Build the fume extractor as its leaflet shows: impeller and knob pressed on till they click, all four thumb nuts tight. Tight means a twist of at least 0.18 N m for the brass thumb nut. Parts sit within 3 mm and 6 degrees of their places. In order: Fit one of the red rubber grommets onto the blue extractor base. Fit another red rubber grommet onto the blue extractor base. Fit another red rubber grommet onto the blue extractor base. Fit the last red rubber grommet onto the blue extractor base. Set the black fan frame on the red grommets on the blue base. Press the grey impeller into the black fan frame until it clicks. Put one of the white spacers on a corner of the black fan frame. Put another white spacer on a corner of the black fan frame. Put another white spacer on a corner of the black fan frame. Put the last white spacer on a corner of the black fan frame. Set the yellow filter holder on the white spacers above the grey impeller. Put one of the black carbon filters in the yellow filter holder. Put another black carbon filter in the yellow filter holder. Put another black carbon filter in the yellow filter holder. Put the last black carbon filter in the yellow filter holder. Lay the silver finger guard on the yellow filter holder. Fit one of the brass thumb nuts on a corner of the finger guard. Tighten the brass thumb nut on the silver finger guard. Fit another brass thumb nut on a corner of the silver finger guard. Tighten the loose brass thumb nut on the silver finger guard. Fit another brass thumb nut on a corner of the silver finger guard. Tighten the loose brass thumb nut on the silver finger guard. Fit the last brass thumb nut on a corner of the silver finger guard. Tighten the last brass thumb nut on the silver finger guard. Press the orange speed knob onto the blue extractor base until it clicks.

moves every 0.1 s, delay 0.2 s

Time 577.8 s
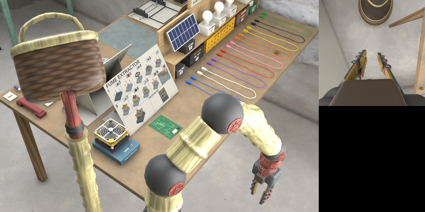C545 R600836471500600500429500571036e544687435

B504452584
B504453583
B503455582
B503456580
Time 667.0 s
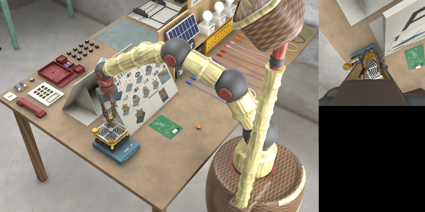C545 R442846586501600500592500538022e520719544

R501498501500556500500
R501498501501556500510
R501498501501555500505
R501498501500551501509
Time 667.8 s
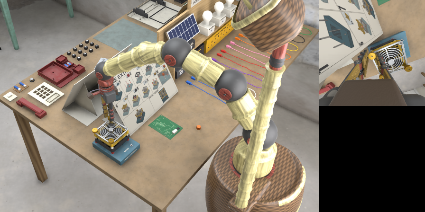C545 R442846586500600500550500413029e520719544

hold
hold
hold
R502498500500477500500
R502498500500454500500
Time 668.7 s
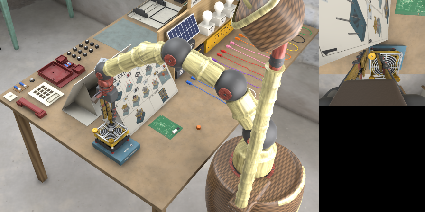C545 R442846586500600500588500452032e521719544

R502498500500444500500
R502498500500445500500
R502498501500445500500
R501498501500444500500
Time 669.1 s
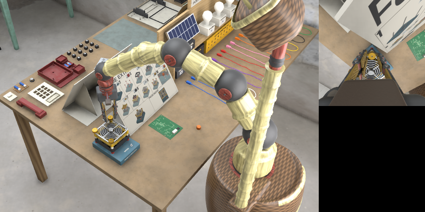C545 R442846586500600500594500533032e520719544

R501498500500444500500
R501498500500445500500
R502498500500445500500
R502498500500444500500
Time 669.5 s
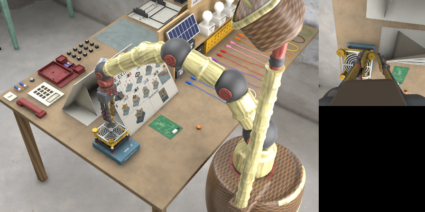C545 R442846586500600500548500588032e521719544

R502498500500444500500
R501498500500445500500
R501498500500445500500
R501499500500444500487
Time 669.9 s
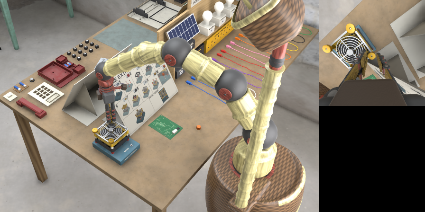C545 R442846586500600500457500591032e521719544

R502499500500444500500
R502498500500448500500
R502498500500468500500
R501498500500489500500
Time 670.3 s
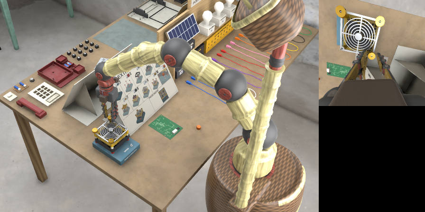C545 R442846586500600500408500539032e520719544

hold
R502498499500500500490
R502498500500500500490
R502498500500504500490
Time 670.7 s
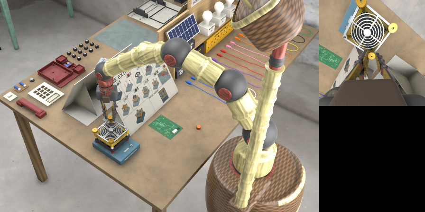C545 R442846586500600500400500501023e520719544

R502498500500524500500
R502498500500544500500
R502498500500553500500
R502498500500555500500
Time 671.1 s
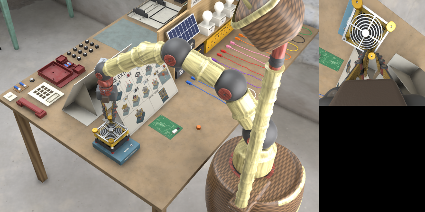C545 R442846586500600500401500516023e520719544

R502498500500556501500
R501498500500556501500
R501498500500556500500
R501498500500556500500
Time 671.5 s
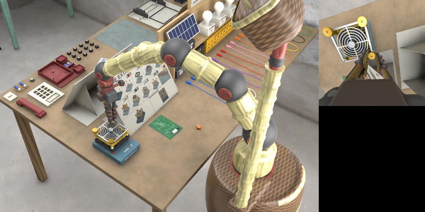C545 R442846586500600500444500583023e521719544

R501498500500556500500
R501498500500555501500
R501498500500555501500
R501498500500556501500
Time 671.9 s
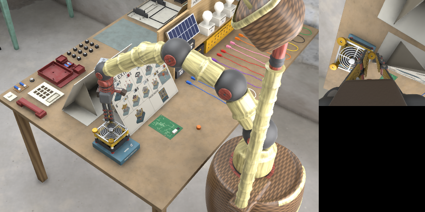C545 R442846586501600500514500599023e520719544

R501498500500556500500
R501498500500556500500
R501498501501556500500
R501497501501556500500
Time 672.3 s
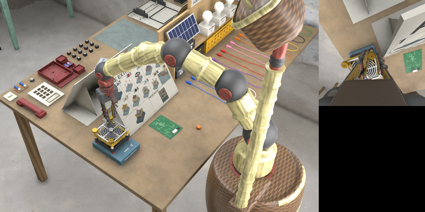C545 R442846586500600500583500556023e520719544

R501497501501555501500
R501497501500555501510
R501497501500556501505
R501497501501552500508
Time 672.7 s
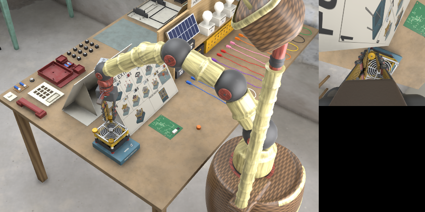C545 R442846586501600500594499466023e520719544

R501497501501532500500
R501497501501512500500
hold
hold
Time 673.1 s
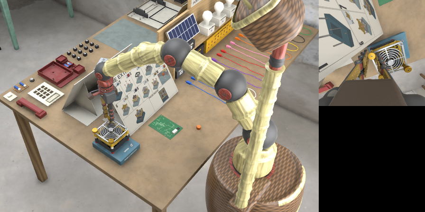C545 R442846586501600500553499415024e520719544

hold
hold
hold
R502499500499478501500
R502498500499457501500
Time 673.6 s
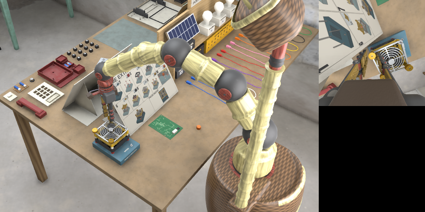C545 R442846586501600500549500413031e520719544

R502498500500450500500
R501498500500450500500
R501498500500449500500
R501498501500449500500
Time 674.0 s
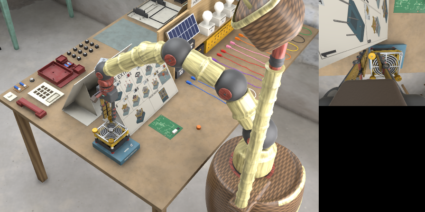C545 R442846586500600500585500447031e521719544

R502498500500449500500
R502498500500450500500
R502498500500450500500
R501498500500449500500
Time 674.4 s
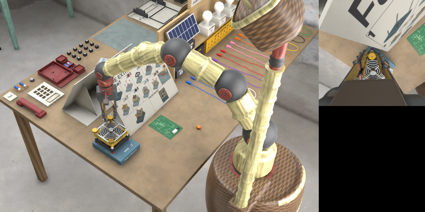C545 R442846586500600500598500521031e520719544

R501498500500449500500
R501498500500449500500
R502498500500449500500
R502498500500450500500
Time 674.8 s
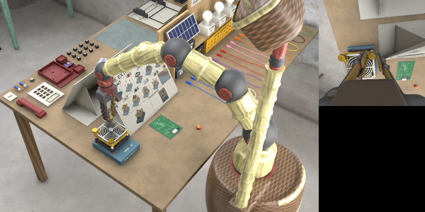C545 R442846586500600500556500583031e520719544

R502498500500450500500
R501499500500449500500
R501499500500449500500
R501498500500449500500
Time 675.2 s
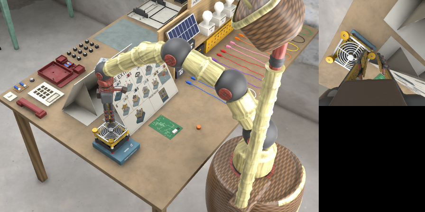C545 R442846586500600500484500599031e521719544

R502498500500450500500
R502498500500450500500
R502498500500449500500
R501498500500452500500
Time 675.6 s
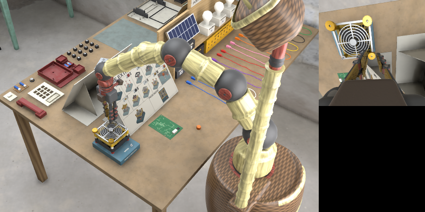C545 R442846586500600500420500560031e520719544

R501498500500471500500
R501498500500490500500
hold
R502498500500500500479
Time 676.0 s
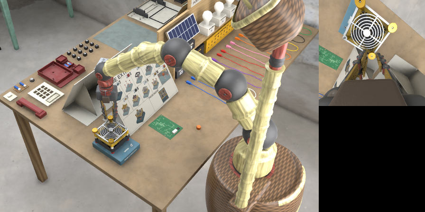C545 R442846586500600500400500501031e520719544

hold
hold
hold
hold
hold
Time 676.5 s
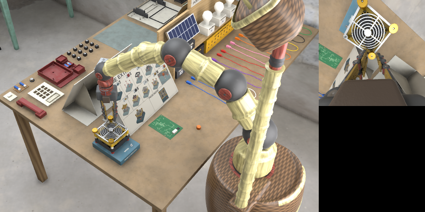C545 R442846586500600500400500499030e520719544

hold
hold
hold
hold
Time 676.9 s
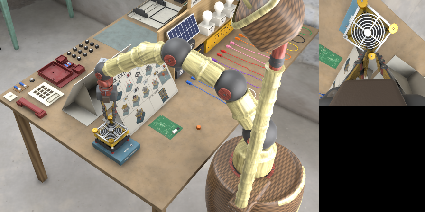C545 R442846586500600500400500499023e520719544

R502498500500504501500
R502498500500522501500
R502498500500542500500
R502498500500552500500
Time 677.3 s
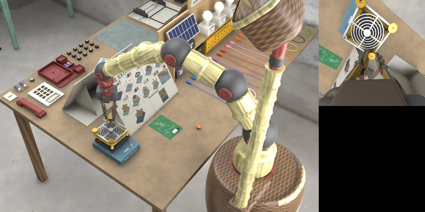C545 R442846586500600500400500506023e521719543

R502498500500553500500
R502498500500553500500
R502498500500553500500
R502498500500553500500
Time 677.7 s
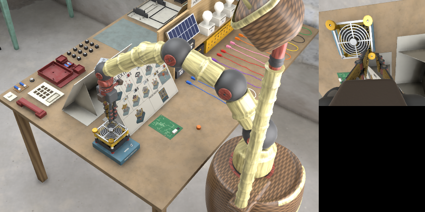C545 R442846586500600500432500573022e521719543

R502498500500553501500
R501498500500554501500
R501498500500554500500
R501498500500553500500
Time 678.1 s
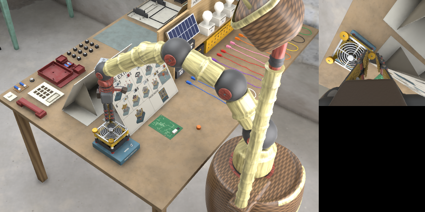C545 R442846586500600500505500600022e521719544

R501498500500553500500
R501498500500553500500
R501498500500554501500
R501498500500554501500
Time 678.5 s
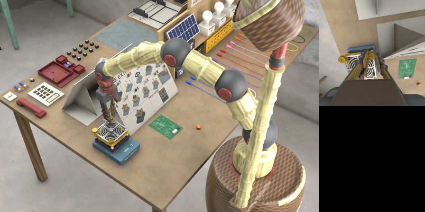C545 R442846586501600500575500566022e520719544

R501498500500554500500
R501498500500554500500
R501498500501554501500
R501498501501554501500
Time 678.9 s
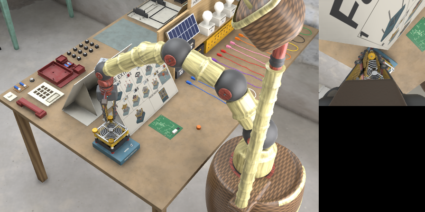C545 R442846586501600500600499492023e520719544

R501498501500550501500
R502498501500532500500
hold
R502498501500503500500
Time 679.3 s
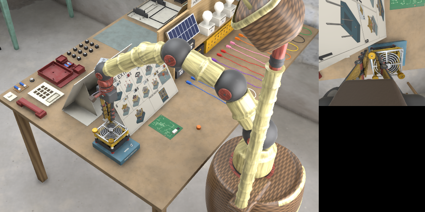C545 R442846586500600500569500427023e520719544

hold
R502498501500501500510
hold
hold
hold
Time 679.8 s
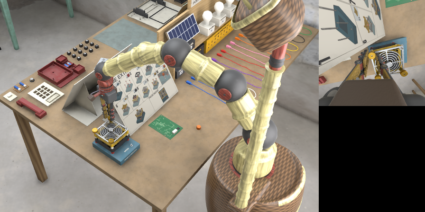C545 R442846586500600500565500424023e520719544

hold
hold
R502498499
hold
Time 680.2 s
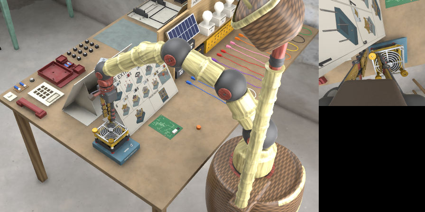C545 R442846586500600500565500424033e520719544

hold
hold
R501489500
R501478500
R501464500
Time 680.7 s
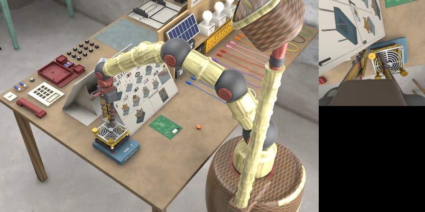C545 R442846586500600500565500424033e520719544

R502456500
R502450500
R504450501500500500500
R511460505
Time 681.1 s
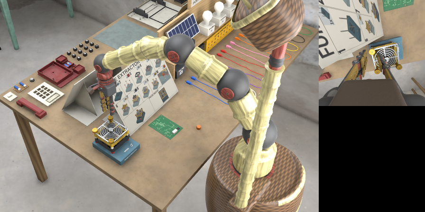C545 R442835586500600500565500424033e524713542

R522475509
R535491515
R544500519
R550507520
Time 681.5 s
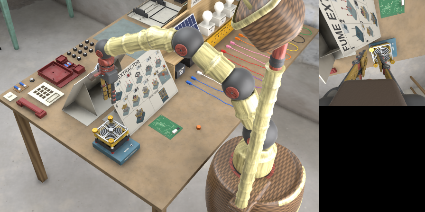C545 R447816588500600500565500424033e531704540

R550508520
R550509520
R549508520
R549509520
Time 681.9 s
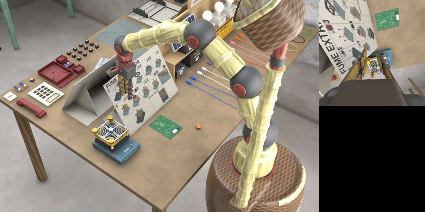C545 R466819597500600500565500424033e542698542

R549508521
R550508521
R550508520
R549509520
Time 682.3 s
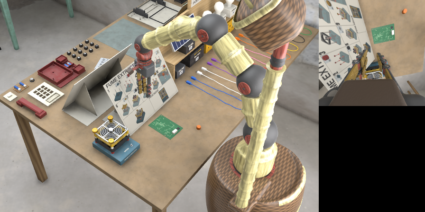C545 R484823604499600500565500424033e551695546

R549509519
R549508520
R549509520
R549509520
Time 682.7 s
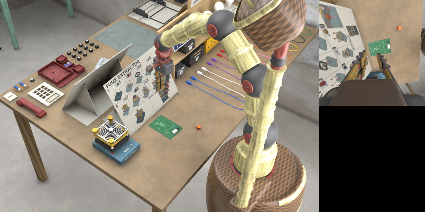C545 R508828615499600500565500424033e560694550

R549509519
R548508520
R548508520
R548509519
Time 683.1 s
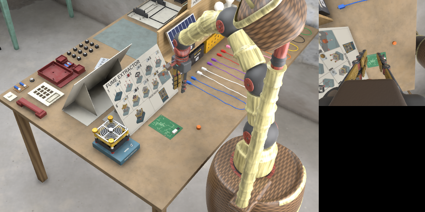C545 R529832624499600499565500424033e569694555

R548509519
R548509519
R548508519
R548508519
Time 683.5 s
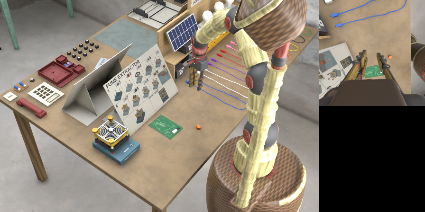C545 R550837633499600499565500424033e577696561

R548508519
R548509519
R548508520
R548509519
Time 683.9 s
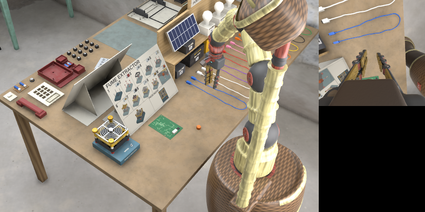C545 R571841642499600499565500424033e586700567

R547508519
R545508518
R541507516
R532505513
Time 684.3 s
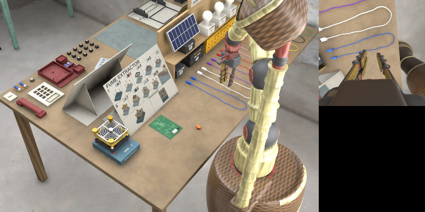C545 R592846651499600500565500424033e596705574

R523502509
R511500504
hold
hold
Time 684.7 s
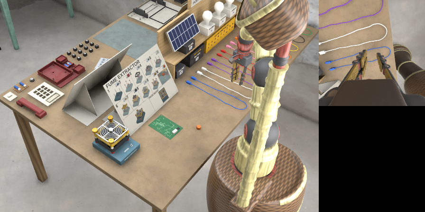C545 R606849657499600499565500424033e603710579

hold
hold
hold
R500498498
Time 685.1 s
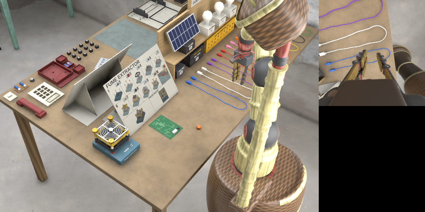C545 R607849658500600500565500424033e603710579

R499498497
hold
hold
hold
B500498500
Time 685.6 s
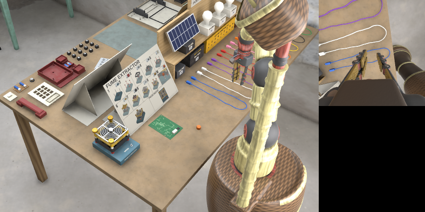C545 R607849658500600500565500424033e603710579

B500491500
B500483500
B500474500
R502500500 B501466501
